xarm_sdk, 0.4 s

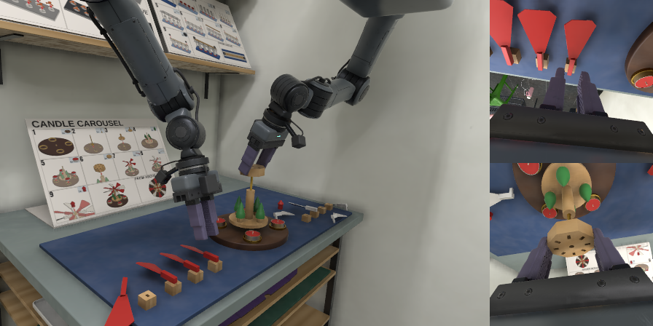R 274 4 1039, 42 0 -91, -2 100 0, 61. L 232 203 932, -34 -1 -94, 2 -100 0, 22. Base. Camera -207 644 1203, 61 -77 -19, -77 -63 7
right.set_servo_cartesian([273.9, 4.1, 1039.3, -179.7, 24.7, -178.9])
right.set_gripper_position(552)
left.set_servo_cartesian([232.0, 203.3, 931.9, 180.0, 19.9, 1.2])
left.set_gripper_position(201)
base.move(0.0, 0.0, 0.0)

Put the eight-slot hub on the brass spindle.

right.set_servo_cartesian([273.0, 4.5, 1030.5, -179.8, 24.7, -178.9])
right.set_gripper_position(462)
left.set_servo_cartesian([231.9, 203.4, 931.9, 179.9, 19.9, 1.2])
